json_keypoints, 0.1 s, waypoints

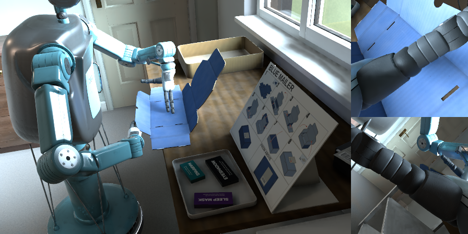R 291 -104 699, 4 48 -88, 8 87 48, 96, tips 122 1 32, 26 144 96, 5 151 105. L 447 134 771, 3 32 -95, 1 95 32, 96, tips 123 -3 33, 27 -143 96, 7 -157 97. Base. Camera 415 -1221 1457, 3 86 -50, 99 -10 -10
{"right": {"points": [286.2, -161.2, 804.2, 286.0, -154.7, 671.0, 295.1, -53.2, 726.5], "thumb": [122.2, 1.5, 31.7], "index": [26.2, 143.6, 96.3], "middle": [4.6, 150.9, 105.1]}, "left": {"points": [443.7, 95.9, 884.6, 447.4, 189.1, 789.4, 446.1, 79.2, 752.4], "thumb": [122.5, -3.0, 32.7], "index": [26.6, -143.4, 96.3], "middle": [6.6, -157.3, 97.2]}, "base": [0.0, 0.0, 0.000]}

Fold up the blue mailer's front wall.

{"right": {"points": [299.1, -159.9, 836.2, 299.5, -159.2, 702.9, 308.4, -55.4, 753.9], "thumb": [122.0, 0.4, 31.1], "index": [26.2, 143.5, 96.5], "middle": [3.9, 153.0, 102.0]}, "left": {"points": [443.4, 88.3, 865.9, 443.9, 190.0, 779.8, 443.1, 84.0, 732.7], "thumb": [122.0, -1.3, 30.6], "index": [26.2, -143.9, 95.9], "middle": [3.9, -151.2, 104.8]}, "base": [0.1, -0.2, 0.000]}
